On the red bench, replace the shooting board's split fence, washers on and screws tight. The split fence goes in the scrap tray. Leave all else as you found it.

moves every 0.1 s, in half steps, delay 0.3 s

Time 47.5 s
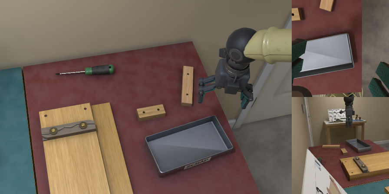C555 R575727410500600499600500490112e651602345

hold
B501500503
B502500511
B504500522
R496500500 B506500534
B507500544
B509500553
R498500499 B510501560
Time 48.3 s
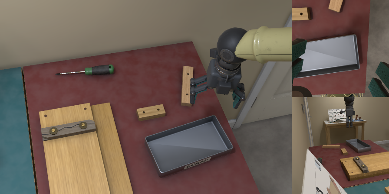C555 R567727410500600499600500495112e647602347

B512501567
B513501571
R497500500 B513501575
B513501576
B514501577
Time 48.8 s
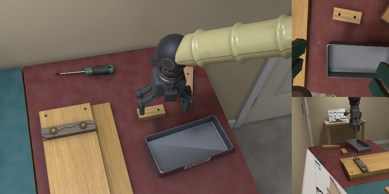C555 R532727402500600499599500515112e621602357

B513501575
B512501571
B512501566
B511501559
B509501551
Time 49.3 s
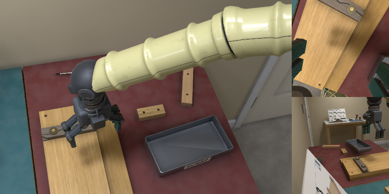C555 R482728376501600499589500545112e584602362

R503500501 B507501543
B506500532
R502498501 B504500521
B501500511
R502498501
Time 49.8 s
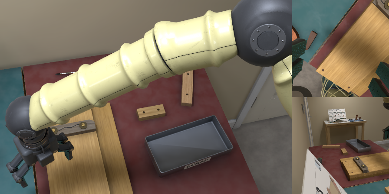C555 R457728353501600500579499561112e557602358

R504498499
hold
hold
hold
hold
